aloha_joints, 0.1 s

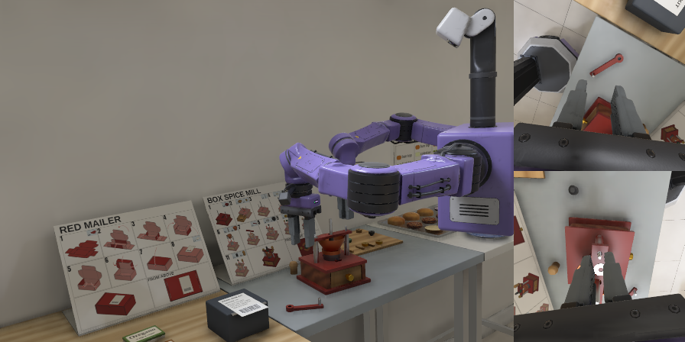R joints 103 18 81 100 71 100 154, 433 16 201, 0 0 -100, -97 25 0, 16. L joints 95 77 90 119 -49 -113 -17, 430 315 204, -1 -2 -100, 99 -11 0, 34. Torso joints 830. Base. Camera -137 1360 568, 55 -82 -15, -84 -54 -7
[1.650, 1.343, 1.565, 2.079, -0.855, -1.977, -0.297, 0.36, 1.800, 0.308, 1.409, 1.740, 1.237, 1.741, 2.691, 0.17, 0.830, 0.000, 0.000, 0.000]

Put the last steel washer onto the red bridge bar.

[1.651, 1.341, 1.565, 2.079, -0.854, -1.977, -0.295, 0.36, 1.799, 0.312, 1.407, 1.742, 1.236, 1.739, 2.691, 0.00, 0.830, 0.000, 0.000, 0.000]
